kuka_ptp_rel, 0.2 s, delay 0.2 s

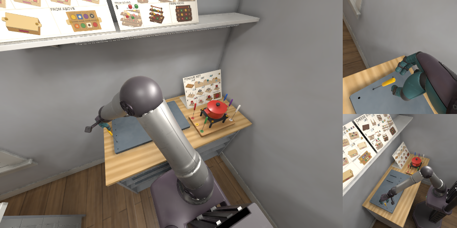R joints -31 35 3 94 -2 10 1, 553 341 226, 5 3 -100, 83 56 6, 34, tips 15 23 124, 24 71 125, 6 71 125, -10 40 66, -22 39 59. Torso joints 809. Base. Camera 14 125 831, 60 -26 -76, -39 -92 0

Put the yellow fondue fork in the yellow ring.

PTP_REL {A1 -0.62, A2 1.45, A3 -0.57, A4 0.25, A5 -0.24, A6 -1.59, A7 0.11}
GRIP(26.0)
SET_thumb({thumb_x 0.0, thumb_y 4.2, thumb_z 0.0})
SET_index({index_x 0.0, index_y -5.1, index_z 0.0})
SET_middle({middle_x -0.2, middle_y -4.6, middle_z -0.1})
